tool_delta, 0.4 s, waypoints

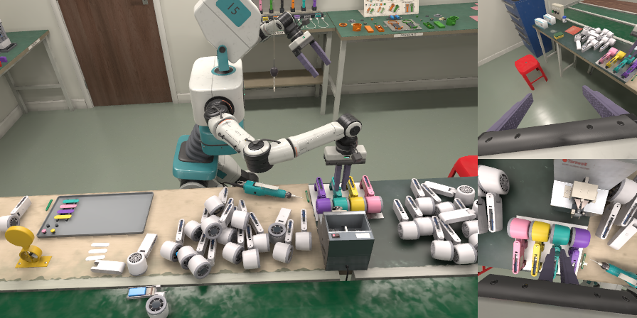R 303 909 986, 0 100 0, -100 0 0, 13. L 319 707 1539, 60 71 -38, -54 0 -84, 128. Base. Camera 1752, -4 61 79, 100 6 0

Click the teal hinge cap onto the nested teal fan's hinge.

R500499523500500500491 L500500500 B500500500
